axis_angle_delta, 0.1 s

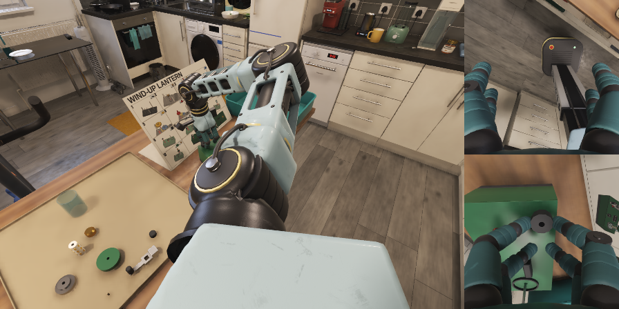R 222 -683 102, -11 -9 -99, 64 -77 0, 21, tips 19 -18 132, 19 19 132, -19 13 131, -19 -13 131. L 328 227 344, 0 0 -100, 0 -100 0, 112, tips 19 66 131, 19 -66 131, -19 -66 131, -19 66 131. Base. Head -83 44. Camera 61 -82 624, 9 -71 -69, -99 -12 0

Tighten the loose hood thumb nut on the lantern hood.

right position: -0.3 1.0 -0.1; rotation: 0.00 0.00 -1.00 36.3; gripper: 0.4; thumb: 0.0 1.3 -0.7; index: 0.0 -2.1 -1.2; middle: 0.0 -1.6 -1.0; ring: 0.0 1.6 -0.9
left position: 0.1 -0.1 0.0
base: 0.0 0.0 0.0
head: 0.1 0.0
